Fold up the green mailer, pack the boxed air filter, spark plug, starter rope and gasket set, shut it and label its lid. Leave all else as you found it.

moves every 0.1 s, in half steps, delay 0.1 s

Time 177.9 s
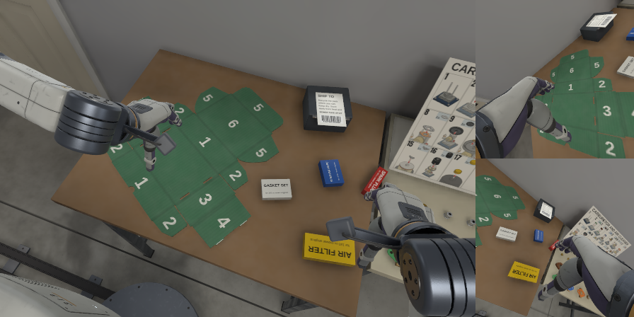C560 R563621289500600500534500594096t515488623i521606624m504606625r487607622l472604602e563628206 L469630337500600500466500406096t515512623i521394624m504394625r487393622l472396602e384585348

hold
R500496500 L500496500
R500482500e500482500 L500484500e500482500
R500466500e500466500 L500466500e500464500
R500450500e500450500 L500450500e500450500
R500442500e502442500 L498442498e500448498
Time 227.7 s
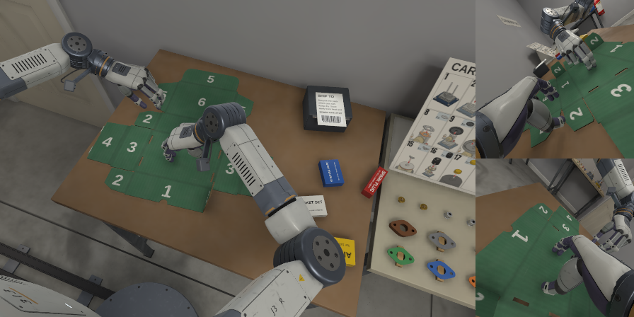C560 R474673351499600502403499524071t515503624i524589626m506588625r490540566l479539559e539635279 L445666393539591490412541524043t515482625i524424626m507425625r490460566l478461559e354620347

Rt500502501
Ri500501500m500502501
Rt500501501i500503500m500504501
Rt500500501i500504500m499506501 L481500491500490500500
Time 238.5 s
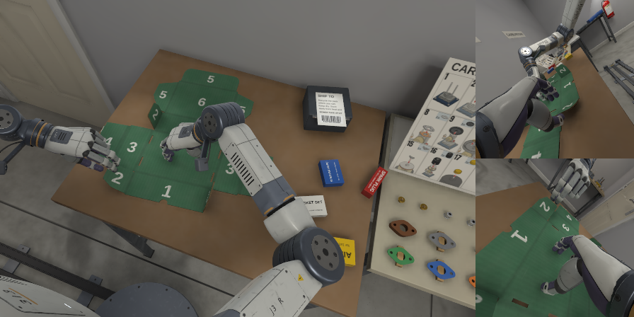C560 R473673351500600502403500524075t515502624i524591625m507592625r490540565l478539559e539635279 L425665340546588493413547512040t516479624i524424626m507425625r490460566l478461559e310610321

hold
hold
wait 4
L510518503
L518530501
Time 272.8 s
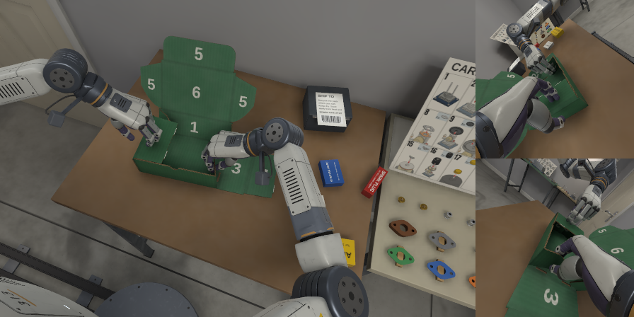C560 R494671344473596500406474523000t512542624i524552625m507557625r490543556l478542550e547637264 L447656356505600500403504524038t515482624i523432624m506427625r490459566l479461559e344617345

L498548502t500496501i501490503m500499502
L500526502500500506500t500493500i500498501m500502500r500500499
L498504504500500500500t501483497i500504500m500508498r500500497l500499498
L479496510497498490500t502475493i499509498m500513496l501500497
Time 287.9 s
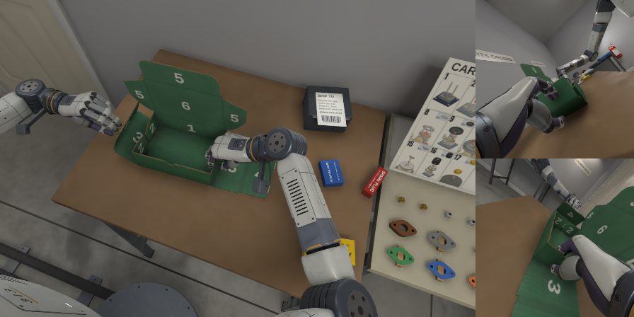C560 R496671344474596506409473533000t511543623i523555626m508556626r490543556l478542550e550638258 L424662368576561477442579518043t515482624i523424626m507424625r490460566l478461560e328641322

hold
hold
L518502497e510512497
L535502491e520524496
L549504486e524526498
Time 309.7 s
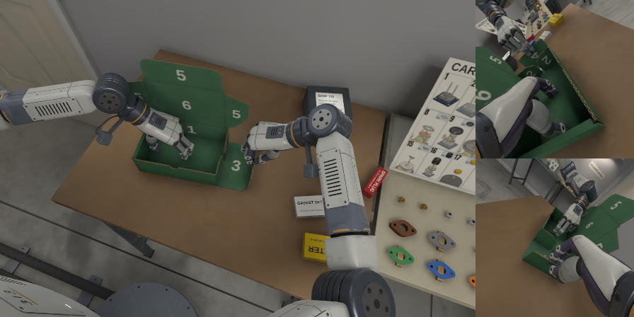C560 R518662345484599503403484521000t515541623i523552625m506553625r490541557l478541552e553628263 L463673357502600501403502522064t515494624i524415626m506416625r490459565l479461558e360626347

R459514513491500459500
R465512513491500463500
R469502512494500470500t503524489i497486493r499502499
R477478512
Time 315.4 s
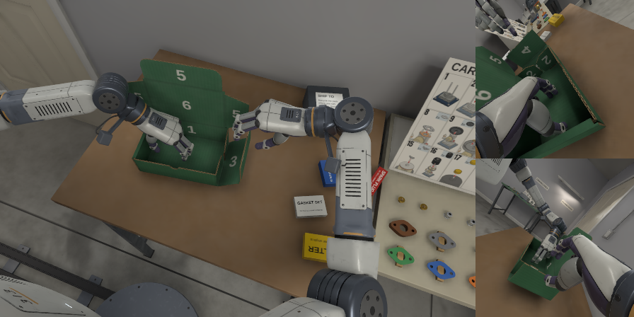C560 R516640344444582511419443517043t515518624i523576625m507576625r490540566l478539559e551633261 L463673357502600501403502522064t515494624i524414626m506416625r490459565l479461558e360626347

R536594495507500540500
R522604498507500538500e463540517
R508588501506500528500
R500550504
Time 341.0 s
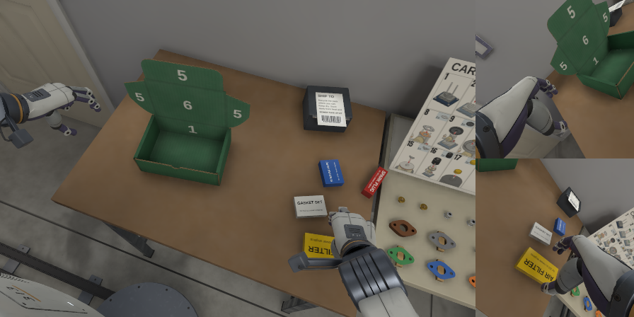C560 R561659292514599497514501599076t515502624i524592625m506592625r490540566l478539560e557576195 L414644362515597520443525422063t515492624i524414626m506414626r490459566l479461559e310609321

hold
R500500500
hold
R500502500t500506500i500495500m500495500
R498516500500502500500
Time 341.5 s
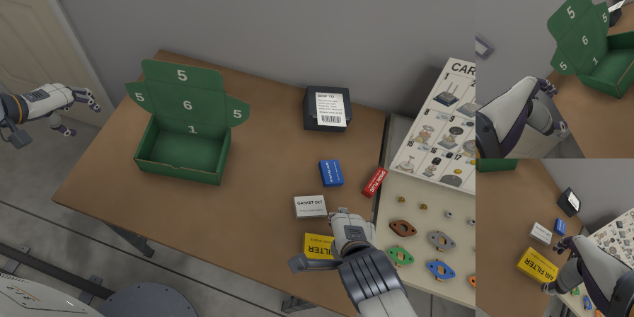C560 R561659292514599497514501599076t515502624i524592625m506592625r490540566l478539560e557576195 L414644362515597520443525422063t515492624i524414626m506414626r490459566l479461559e310609321

R498532500i500495500m500495500
R498544500t500505500i500495500m500495500
R500546500502502500500t500505500i500495500m500495500
R498548498t500505500i500495500m500495500
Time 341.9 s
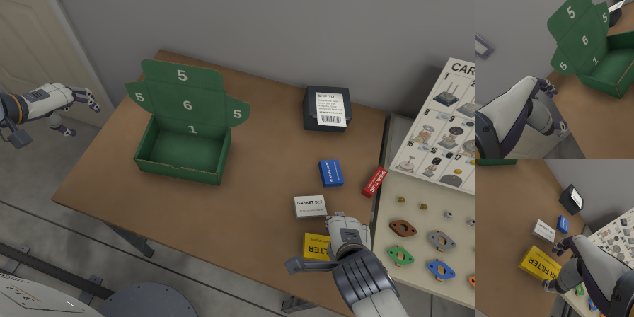C560 R561665292514599497515501599061t515509624i523585625m506585625r490540566l478539560e558578196 L414644362515597520443525422063t515492624i524414626m506414626r490459566l479461559e310609321

R500544498500504500500t500505500i500495500m500495500
R500532500500502500500t500504500i500495500m500495500
Rt500499500i500499500m500498500
Rt501504500i500499500r500500499
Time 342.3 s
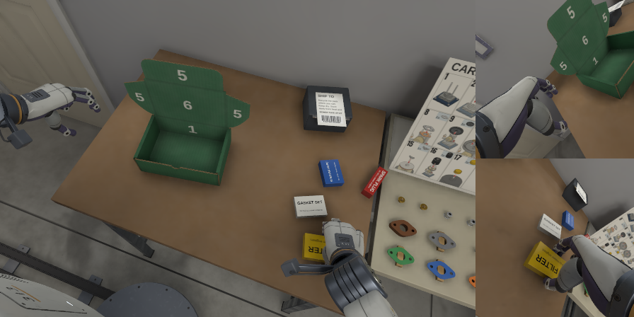C560 R561673292514599498517500599054t515512624i524580625m506580626r490540566l478539560e560583198 L414644362515597520443525422063t515492624i524414626m506414626r490459566l479461559e310609321

Rt501509499i500498500m500497499r500500497l501501498
Rt501513499i500495500m500496499
Rm500495499r500500497l501500497
Rt501512499i500493499m500493499r500500497l501500498
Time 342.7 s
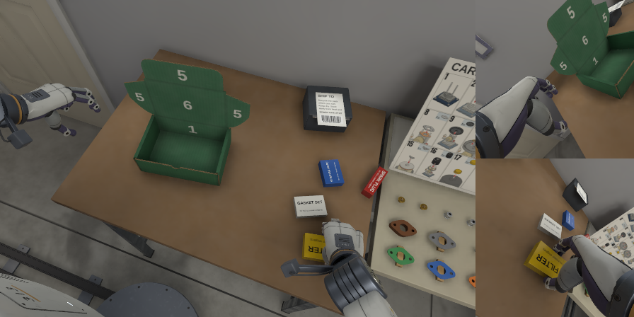C560 R561673292514599498516500599052t515514624i524580625m506580625r490540564l479540558e560583198 L414644362515597520443525422063t515492624i524414626m506414626r490459566l479461559e310609321

Rr500500497l500500498
Rr500500497l500500498
R512484497500498500500t500512499m500494499r500500497l500500498
R535450491500490502500
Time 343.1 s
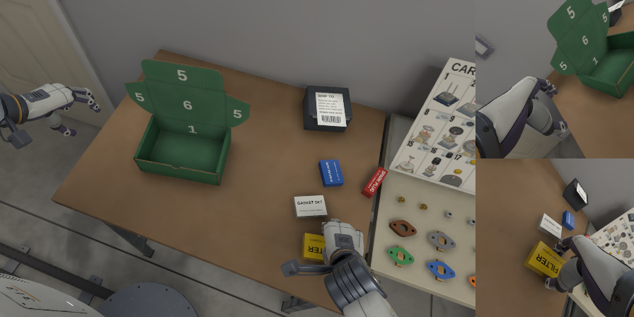C560 R561673292514599498516500599051t515514624i524579625m506580625r490540560l479540555e560583198 L414644362515597520443525422063t515492624i524414626m506414626r490459566l479461559e310609321

R557418487500484500500i499495500r500501497l500501498e476432478
R565402487500482500500e472432476
R548402496500480500500e476456476
R509406515500474500500r499501499l500501498
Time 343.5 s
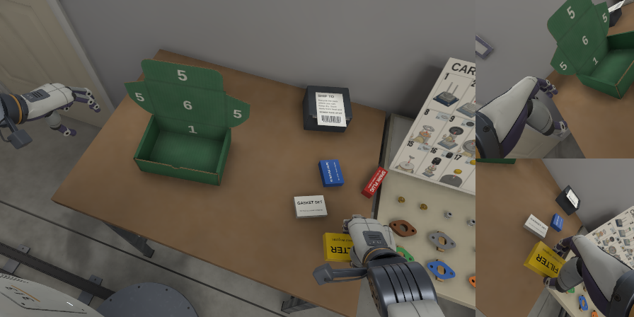C560 R571658290514599499507500600051t515514624i524580625m506580625r490541557l479541553e556573194 L414644362515597520443525422063t515492624i524414626m506414626r490459566l479461559e310609321

R469414535500468500500
R433432545500466500500
R416444553500468502500t501512499r500501499
R406450558500468502500
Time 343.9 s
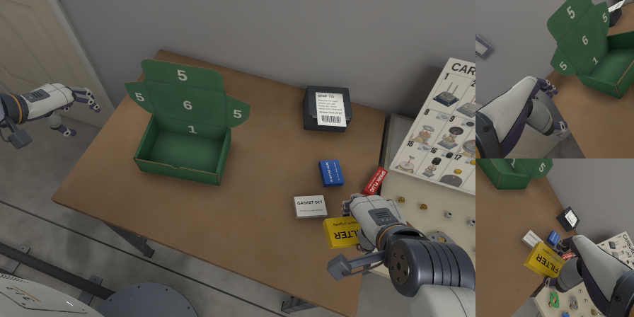C560 R565642296514599502486500599051t515514624i524580625m506580625r490542557l478541551e555572193 L414644362515597520443525422063t515492624i524414626m506414626r490459566l479461559e310609321

R406452560500470500500
R408454557500470500500
R410452557500470500500
R410450557500468502500
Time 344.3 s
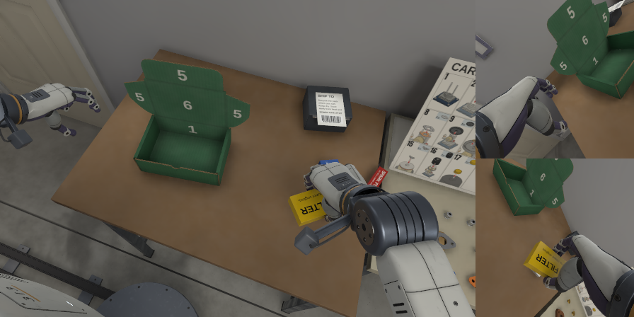C560 R547633307513599504466500594051t515514624i524580625m506580625r490542556l478541551e561585201 L414644362515597520443525422063t515492624i524414626m506414626r490459566l479461559e310609321

R408452557500468502500e520634631
R408452557500468500500
R406460558500468498500
R402480558500468500500
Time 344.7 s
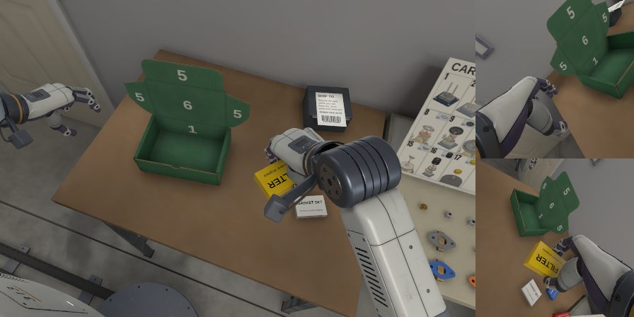C560 R529623318512599508447500585051t515514624i524580626m506580625r490542556l478541551e565610224 L414644362515597520443525422063t515492624i524414626m506414626r490459566l479461559e310609321

R402506560500468500500
R406532558500468502500
R412548555500470500500
R412558555500470500500
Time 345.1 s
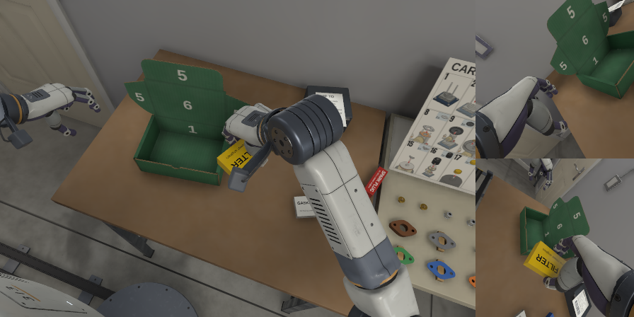C560 R508627331510599510429500570051t515514624i524580625m506580625r490542556l478541551e560621252 L414644362515597520443525422063t515492624i524414626m506414626r490459566l479461559e310609321

R410558555500470500500
R412558555500470502500
R412558553500470502500
R412556553502470500500
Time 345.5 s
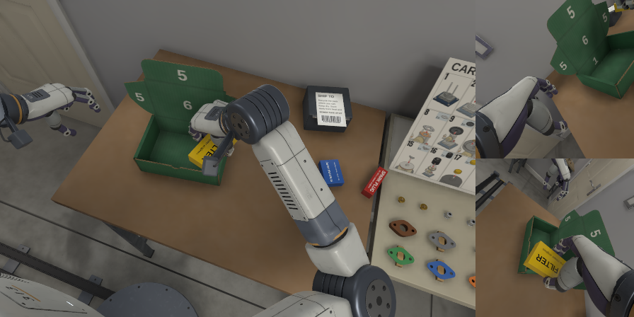C560 R491638342507599511416500554051t515514624i524580626m506580625r490542556l478541551e551628267 L414644362515597520443525422063t515492624i524414626m506414626r490459566l479461559e310609321

R412556553502472500500
R414556555502472500500
R416558553500470500500
R418564553500470500500
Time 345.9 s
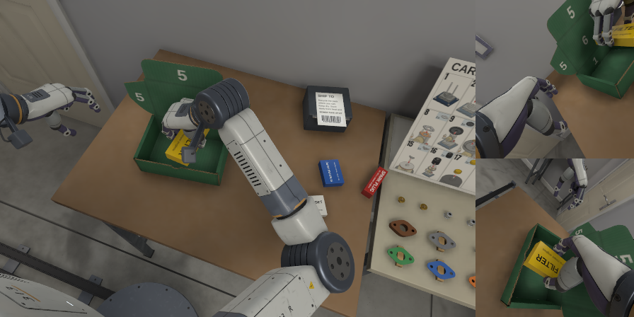C560 R474650352505599512407500536051t515514624i524580626m506580625r490542556l478541551e539633280 L414644362515597520443525422063t515492624i524414626m506414626r490459566l479461559e310609321

R431574544502474500500
R454592528502478502500
R477594512502484502500
R494568502
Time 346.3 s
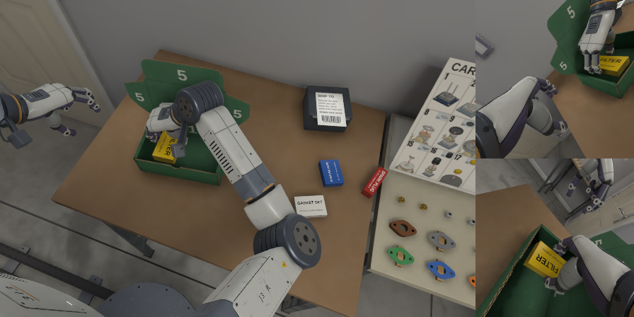C560 R464664359503599513403500522051t515514624i524580626m506580625r490542556l478541551e531637285 L414644362515597520443525422063t515492624i524414626m506414626r490459566l479461559e310609321

R500536500
R502518500
R500514500
hold
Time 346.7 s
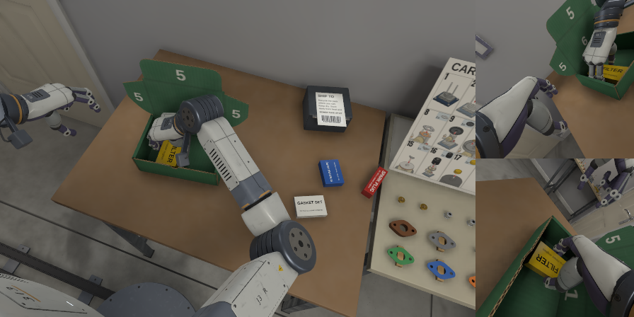C560 R464671359502599514402499520051t515514624i524580626m506580625r490542556l478541551e529641284 L414644362515597520443525422063t515492624i524414626m506414626r490459566l479461559e310609321

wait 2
Rt500507499i500496499m500497499
Rt500501500i500499500m500499500
Rt500498500i500502500m500502500
Rt500497500i500504500m500504500
Rt500494500i500507500m500507500r500499501l500499501
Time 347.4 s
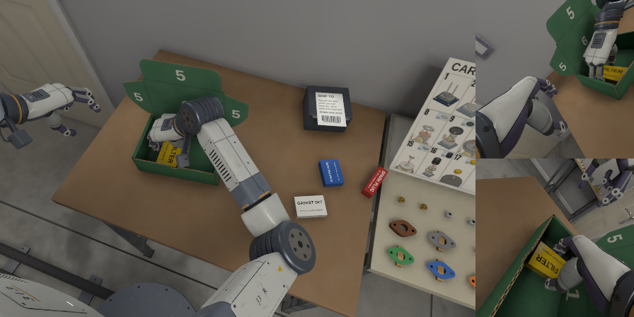C560 R463672359502599514402499521055t515512624i524581625m506581625r490542556l478541551e529642283 L414644362515597520443525422063t515492624i524414626m506414626r490459566l479461559e310609321

Rm500506500r500497503l501498503
Ri500503500r500498506l501498505
Rt500499500m500501500
Rr500500503
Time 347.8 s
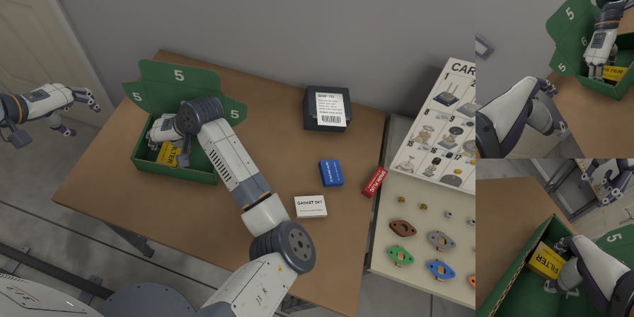C560 R463672359502599514402499521066t515506624i524587625m506587625r490540561l479539555e529642283 L414644362515597520443525422063t515492624i524414626m506414626r490459566l479461559e310609321

Rr500500502l500500502
R500490500r500500502
R500460500r500500502l500500502
R500430500r500500502
R500414500r500500502l500500502
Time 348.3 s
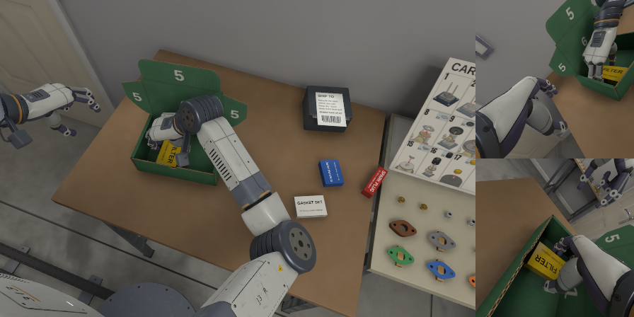C560 R463669359502599514402499521066t515506624i524587625m506587625r490540564l478539557e529641284 L414644362515597520443525422063t515492624i524414626m506414626r490459566l479461559e310609321

R516426497
R555452490500506498500
R597480482502510498500
R617492479502512498500l501500500
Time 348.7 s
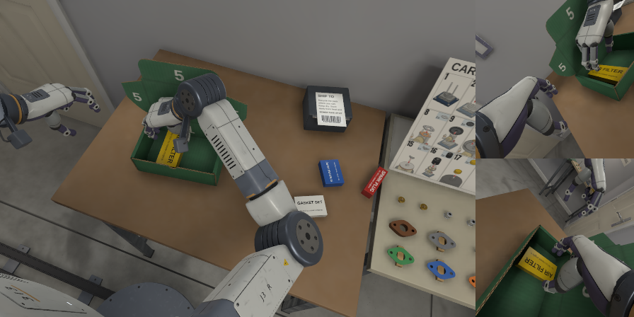C560 R467655358503599514402500522066t515506624i524587625m506587625r490540566l478539559e532635286 L414644362515597520443525422063t515492624i524414626m506414626r490459566l479461559e310609321

R621494478504512500500
R617494479502512498500
R613496479502512498500
R615494479502512498500
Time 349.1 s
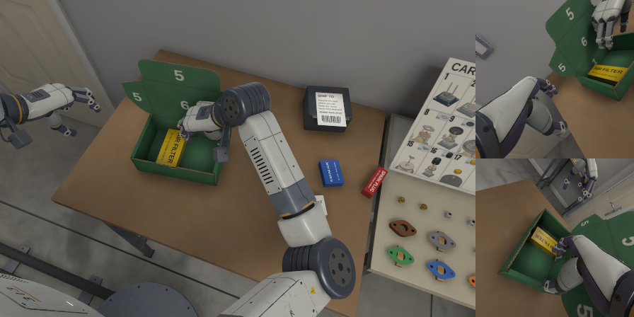C560 R490654354505599516404500530066t515506624i524587625m506587625r490540566l479539559e544634274 L414644362515597520443525422063t515492624i524414626m506414626r490459566l479461559e310609321

R617494479504512498500
R617494479504512498500
R615494479502512498500e536478443
R615496479502512498500e532476445
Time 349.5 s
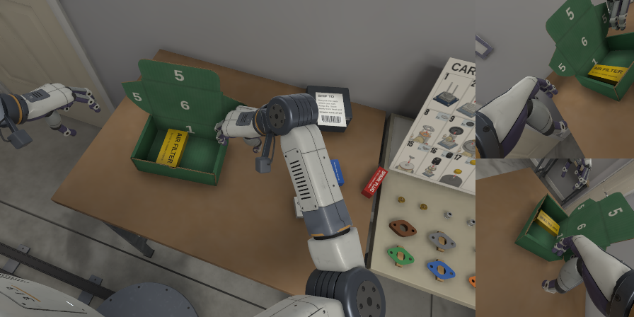C560 R515652350508598518408500538066t515506624i524587625m506587625r490540566l479539559e554630259 L414644362515597520443525422063t515492624i524414626m506414626r490459566l479461559e310609321

R617498479502512498500e528478450
R617504479504512498500e522482452
R615508479504512498500
R615512479504512498500
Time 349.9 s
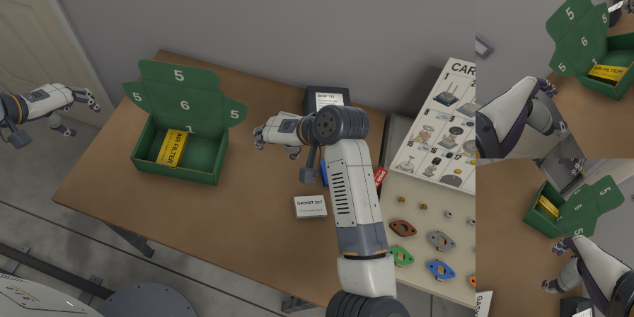C560 R538652346510598519411501545066t515506624i524587625m506587625r490540566l479539559e558626250 L414644362515597520443525422063t515492624i524414626m506414626r490459566l479461559e310609321

R615514479502512498500
R615514479502512498500
R615514479502512498500
R617516477504512498500
